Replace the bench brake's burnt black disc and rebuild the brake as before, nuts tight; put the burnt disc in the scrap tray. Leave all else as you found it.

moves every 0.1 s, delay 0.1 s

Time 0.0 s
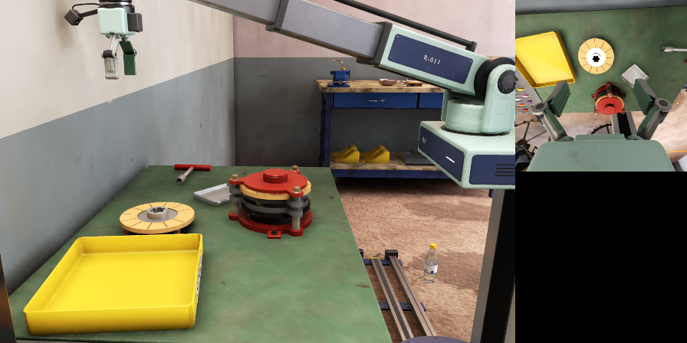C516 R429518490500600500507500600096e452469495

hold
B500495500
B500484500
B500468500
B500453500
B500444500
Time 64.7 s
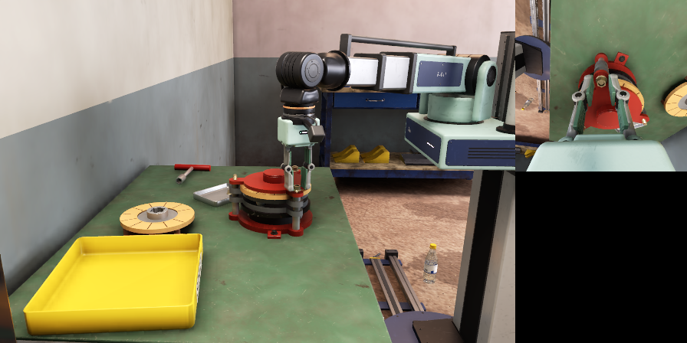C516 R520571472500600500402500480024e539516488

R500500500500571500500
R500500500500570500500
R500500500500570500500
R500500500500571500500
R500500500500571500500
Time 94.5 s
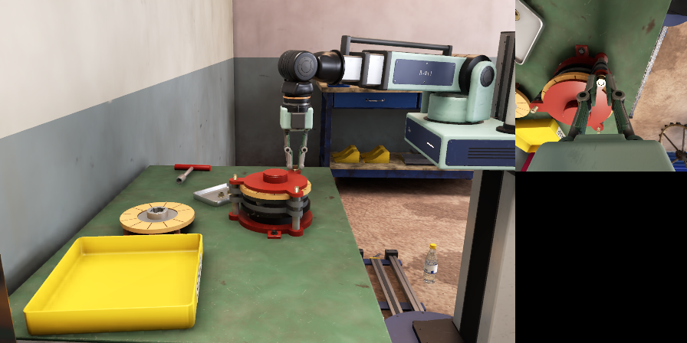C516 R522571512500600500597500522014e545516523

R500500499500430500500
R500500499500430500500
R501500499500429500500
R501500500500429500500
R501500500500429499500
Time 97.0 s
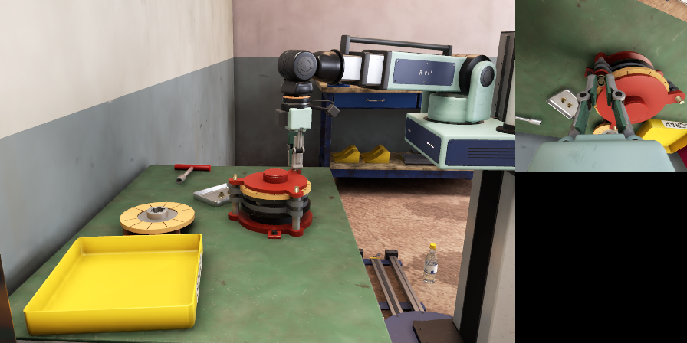C516 R522571512500600500529500404014e544516523

hold
hold
hold
R500500500500500500510
hold
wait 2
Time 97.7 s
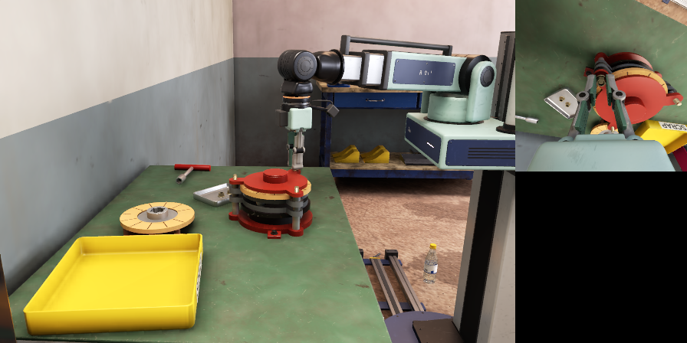C516 R522571512500600500530500405021e544516523

hold
hold
R500500499500512500500
R500500499500535500500
R500500500500555500500
R500500500500567500500
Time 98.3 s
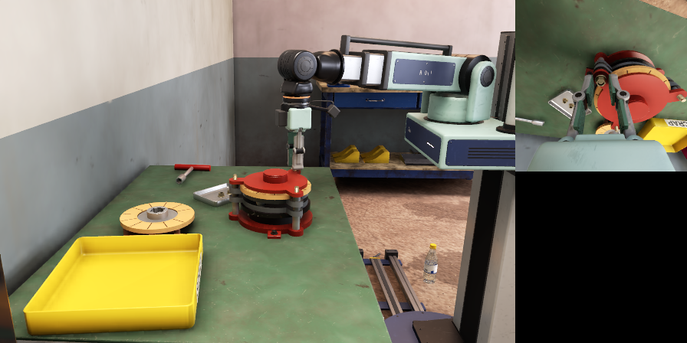C516 R522571512500600500517500401024e544516523

R500500500500570500500
R500500500500571500500
R500500500500570500500
R500500500500570500500
R500500500500570500500
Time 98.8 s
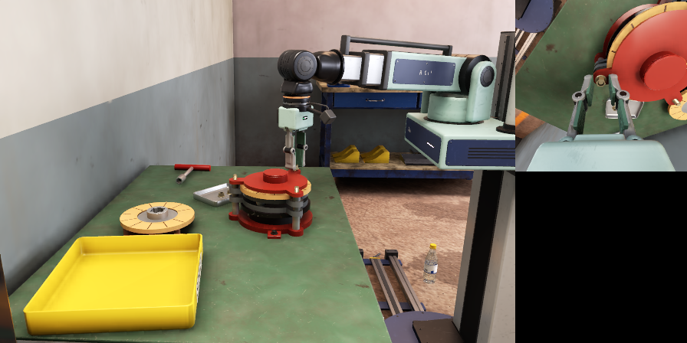C516 R522571512500600500419500441024e545516523

R500500500500571500500
R500500500500571500500
R500500500500571500500
R500500500500571500500
R500500500500570500500
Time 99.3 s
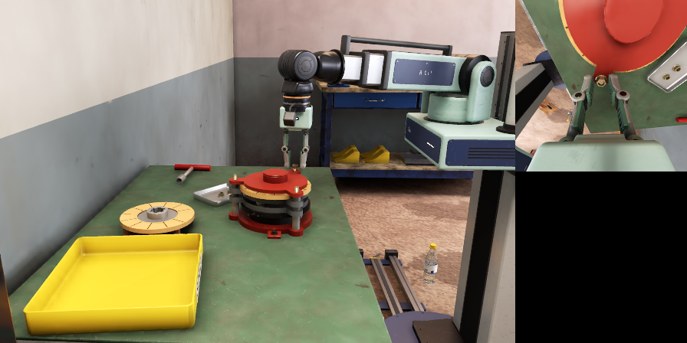C516 R522571512500600500409500541024e545516524

R500500500500570500500
R500500500500570499500
R500500500500571499500
R500500500500571500500
R500500500500571500500
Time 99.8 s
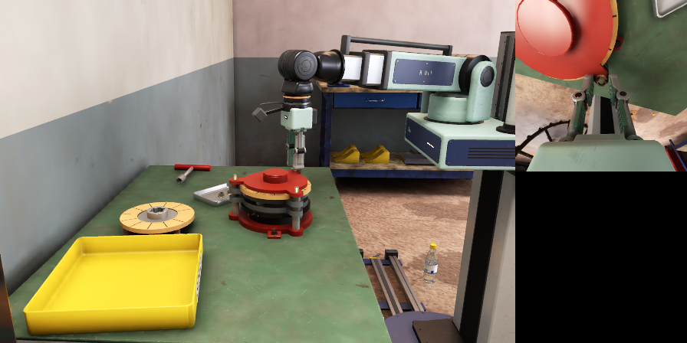C516 R522571512500600500478500598024e545516523

R500500500500571500500
R500500500500571500500
R500500500500570500500
R500500500500570500500
R500500500500570500500
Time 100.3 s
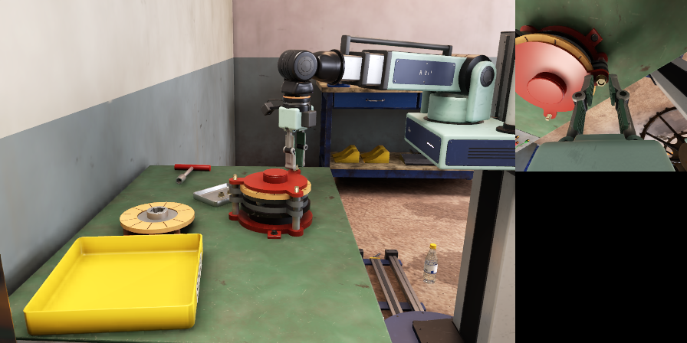C516 R522571512500600500574500568024e545516523

R500500500500571500500
R500500500500571500500
R500500500500571500500
R500500500500570500500
R500500500500561500500
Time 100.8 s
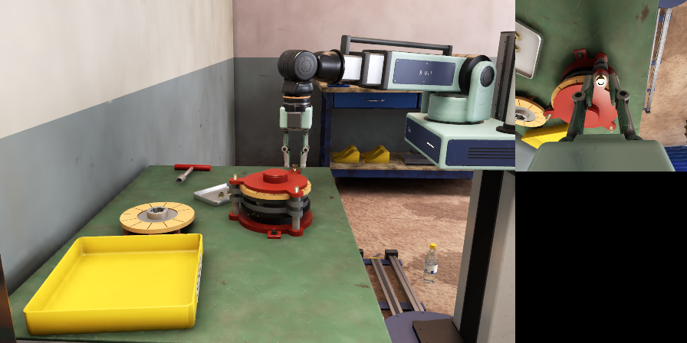C516 R522571512500600500596500470024e545516523

R500500500500544500500
R500500500500525500500
R500500500500511500500
hold
hold
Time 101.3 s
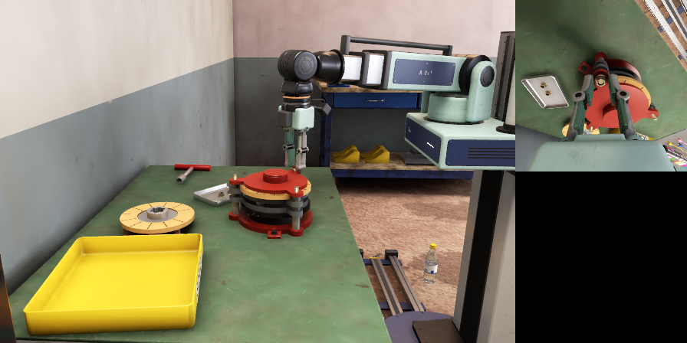C516 R522571512500600500561500421024e545516523

R500500500500500500476
hold
hold
hold
hold
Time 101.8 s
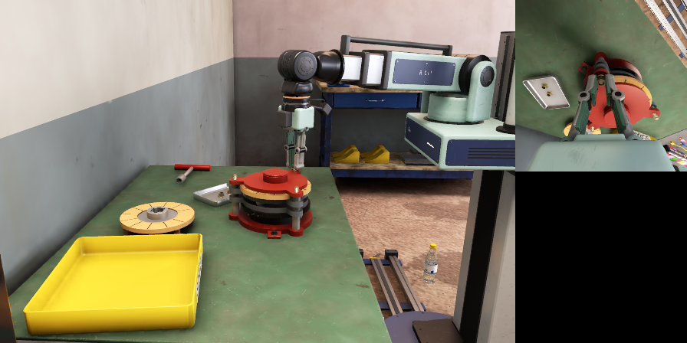C516 R522571512500600500560500420013e545516523

hold
R501500500500487500500
R501500500500465500500
R501500500500445500500
R501500500500434500500
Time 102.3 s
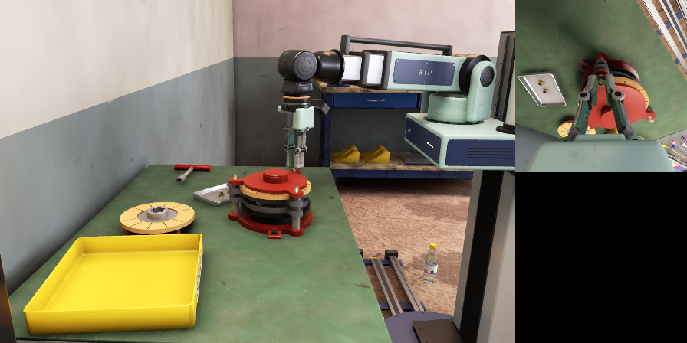C516 R522571512500600500571500430012e545516523

R500500500500430500500
R500500500500429500500
R500500500500429500500
R500500500500430500500
R500500500500430500500
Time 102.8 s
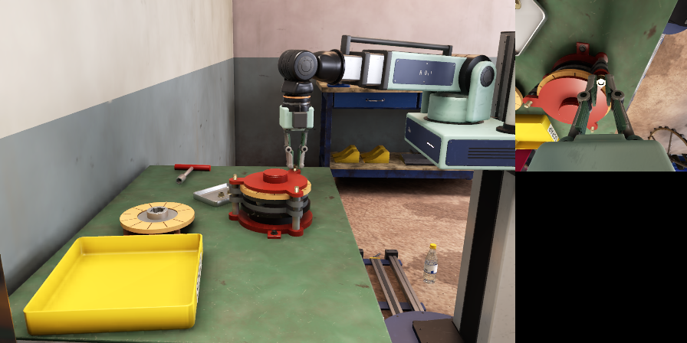C516 R522571512500600500595500532012e545516523

R500500500500429500500
R500500500500429500500
R500500500500429500500
R500500500500430500500
R500500500500429500500
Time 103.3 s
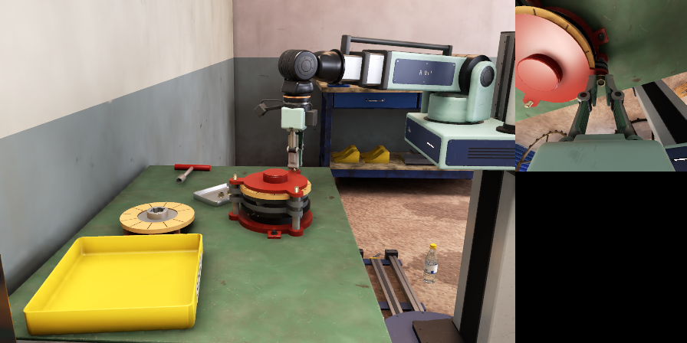C516 R522571512500600500530500595012e545516524

R500500500500429500500
R500500499500429500500
R500499499500430500500
R500499499500430500500
R500499500500429500500
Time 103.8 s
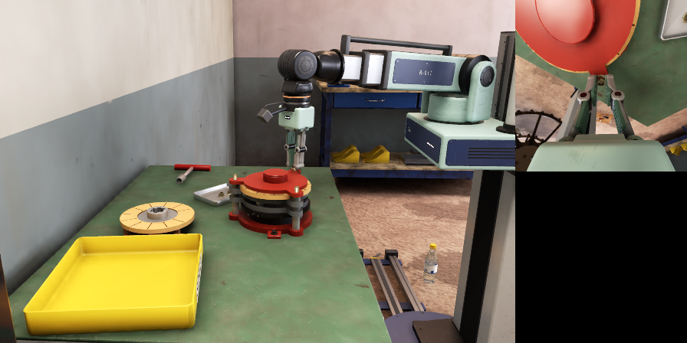C516 R522571512500600500433500574012e545516524

R500499500500429500500
R500499500500429500500
R500499499500430501500
R501499499500429501500
R501499499500429500500
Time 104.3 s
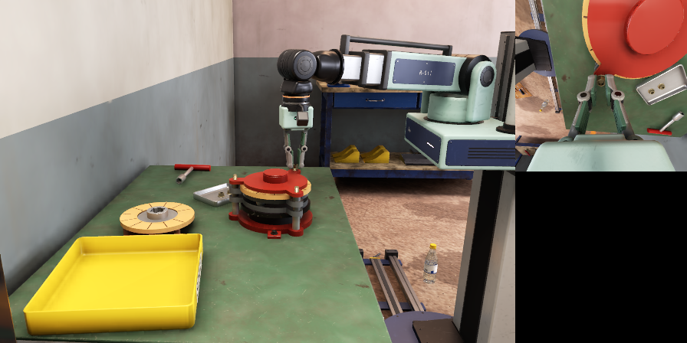C516 R522571512500600500402500479012e544516523

R500500500500429500500
R500500500500430500500
R500500500499430500500
R500500500500430500500
R500500500500439500500
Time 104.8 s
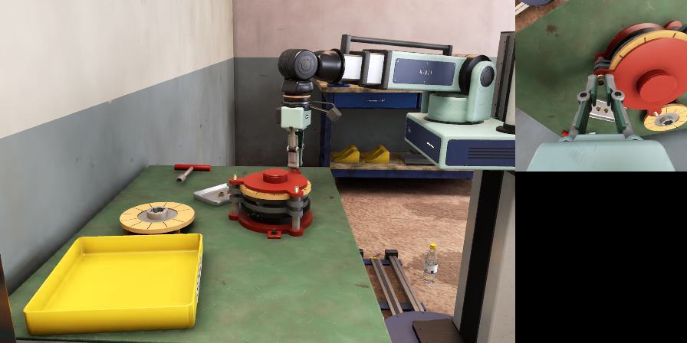C516 R522570512500600500469500405012e545515523

R500500500500456500500
R500499500500475500500
R500497500500489500500
R500497500500496500500
hold
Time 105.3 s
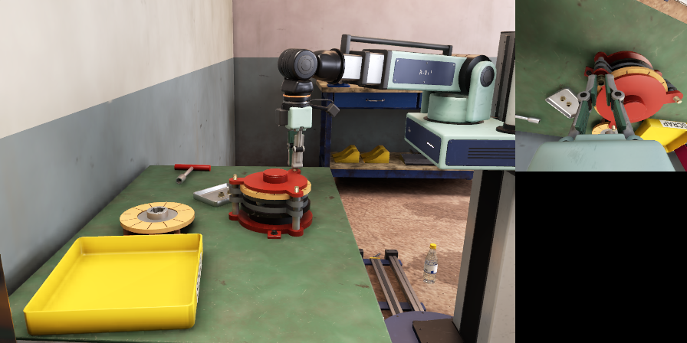C516 R522570512500600500529500404012e545515523

hold
hold
R500493500
R499486500500502500500
R494479501500514500500
R485477504500528500500
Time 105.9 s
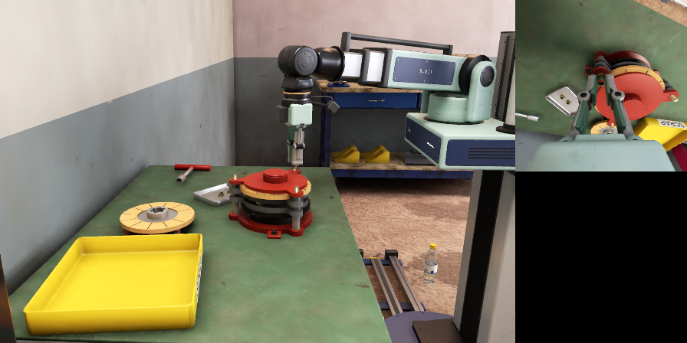C516 R522568512500600500530500404012e545513523

R468482508500542500500
R453489512500551499500
R442496514500556500500
R437499515500558500500
R436500516501558500500
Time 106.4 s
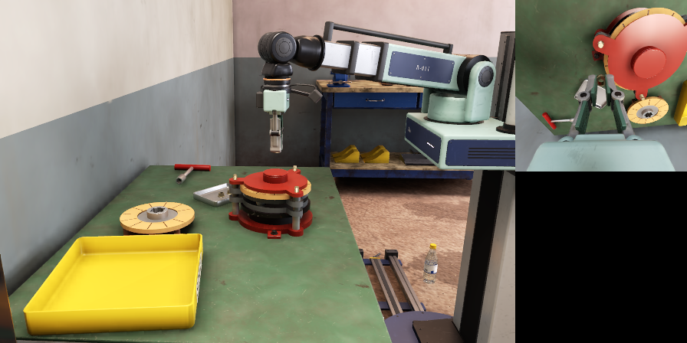C516 R508561515501600500472500404012e531507525

R436501516501559500500
R439506516500559500500
R444511514500561501500
R453521512500561501500
R462530509501562500500
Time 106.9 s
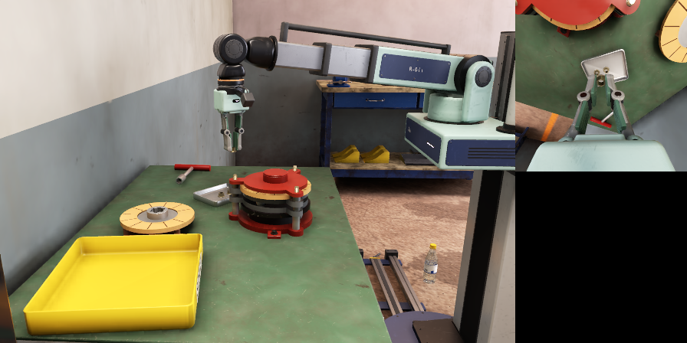C516 R480563523500600499405500469012e501510530

R474543507501562500500
R484551505500561500500
R493555502500557500500
R497552500500550500500
R499543500500534500500
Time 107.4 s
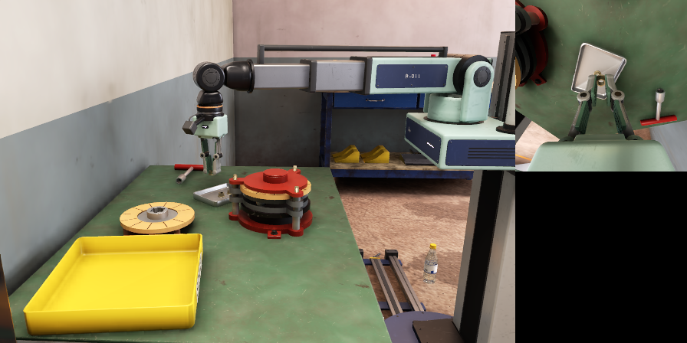C516 R470580525500600500412500547012e494524532

R500532500500518501500
R501521500
R501513500
hold
hold
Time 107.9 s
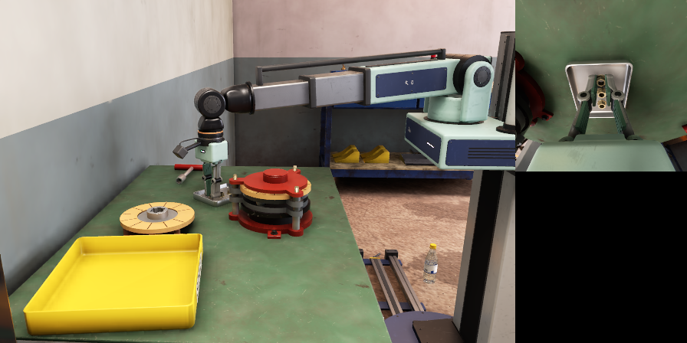C516 R470594525500600500430500572012e495535532

hold
R500501500500500499511
hold
hold
hold
R500499500
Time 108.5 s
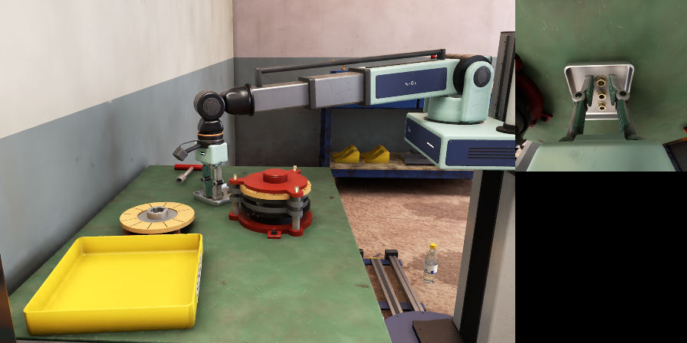C516 R470595525500600500430500572024e494536532

hold
hold
R500491500
R500481500500501500540
R500465500500502501540
R500454500500504501540
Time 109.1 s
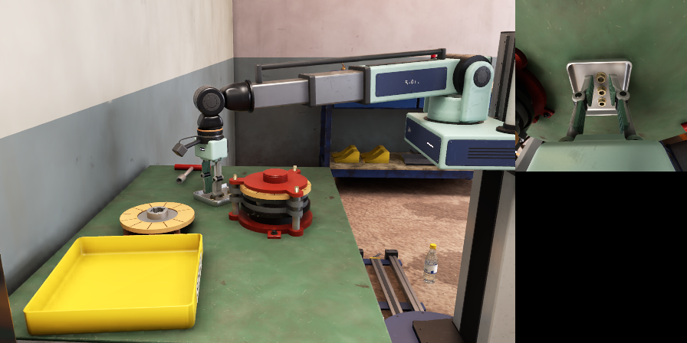C516 R470591525500600500431500572030e494534532

R501444499500505500534
R503440497500507500500
R512443490500508500500
R523451481500509500500
R536468471500508499500
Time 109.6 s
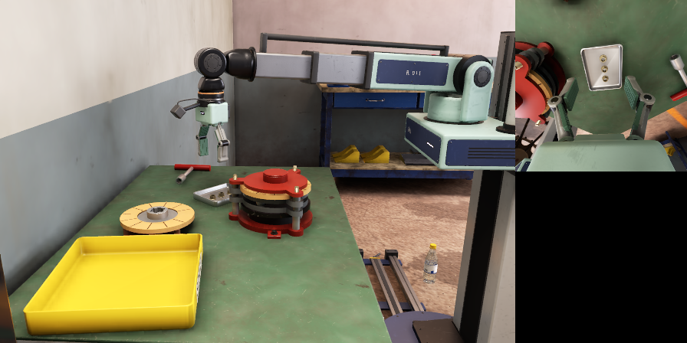C516 R472567523500600500437500578073e496514531

R544483464500508499500
R548494460500507500500
R550498459500507500500
R550499459500506500500
R550501460500507499500
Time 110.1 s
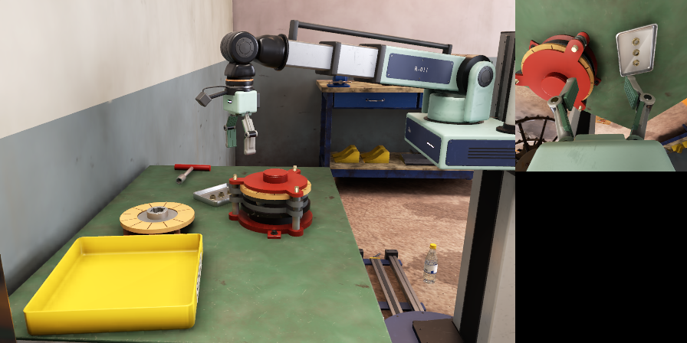C516 R491561508500600500447500585073e512507519

R546504462500507499500
R541508467499506500500
R529514477499505500500
R517517487499504500500
R506513495
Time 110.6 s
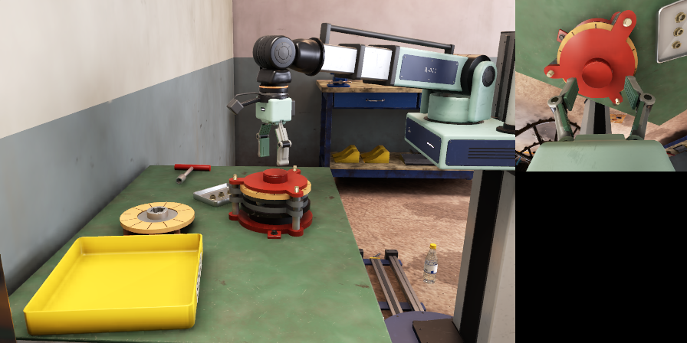C516 R509564494500600500454500589073e530509507

R501507498
hold
hold
hold
R500505500
R500510500
